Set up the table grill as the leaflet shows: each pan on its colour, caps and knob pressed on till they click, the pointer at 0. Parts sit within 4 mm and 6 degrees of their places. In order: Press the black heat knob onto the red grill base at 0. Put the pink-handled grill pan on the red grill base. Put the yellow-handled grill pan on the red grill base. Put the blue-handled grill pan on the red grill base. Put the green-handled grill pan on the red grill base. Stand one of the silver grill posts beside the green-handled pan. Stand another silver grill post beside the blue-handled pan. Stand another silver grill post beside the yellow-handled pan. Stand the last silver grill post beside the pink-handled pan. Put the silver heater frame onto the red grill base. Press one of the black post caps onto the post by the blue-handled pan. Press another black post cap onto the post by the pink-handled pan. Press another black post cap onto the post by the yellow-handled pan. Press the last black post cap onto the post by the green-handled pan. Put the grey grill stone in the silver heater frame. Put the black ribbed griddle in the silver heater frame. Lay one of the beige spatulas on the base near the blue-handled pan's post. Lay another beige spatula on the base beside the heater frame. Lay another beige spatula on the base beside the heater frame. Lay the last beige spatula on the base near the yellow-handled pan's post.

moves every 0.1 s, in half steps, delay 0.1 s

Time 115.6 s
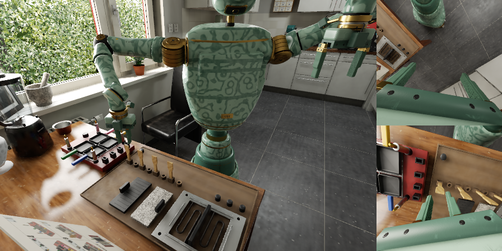C529 R431614418499600500600501493032e404521477 L609536395500600500599500510110e660489446

R592506410498516499500
R591506412498514499500
R593510411500514500500
R590516414500516500500
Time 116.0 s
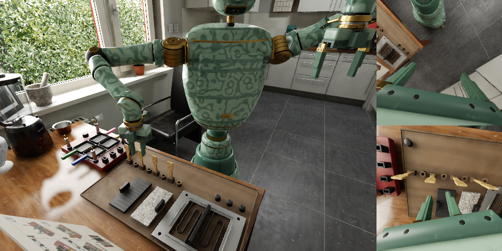C529 R451615399499600500598501482032e405531452 L609535395500600500599500510110e660489446

R590520414498516499500e552536387
R590520414498514499500e561530392
R590520414498514499500
R588522413498514499500
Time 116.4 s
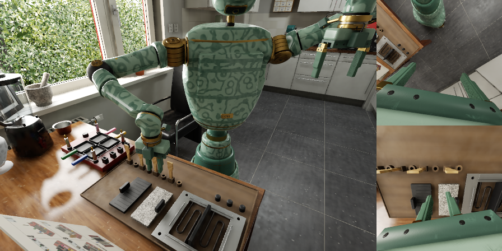C529 R470620381499600501596501471032e416539427 L609536395500600500599500510110e660489446

R588520413498514499500
R587520414498514499500
R587522414498514499500
R587522414498514499500
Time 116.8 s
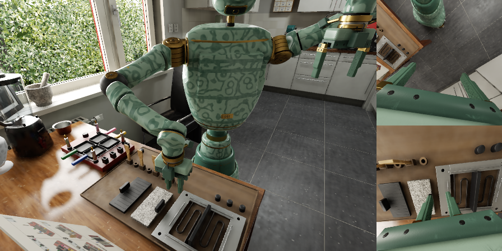C529 R489625362500600501592501461032e434546408 L609535395500600500599500510110e660489446

R579520422498514499500
R569516432497512501500
R548512451497508501500
R528508467498506499500
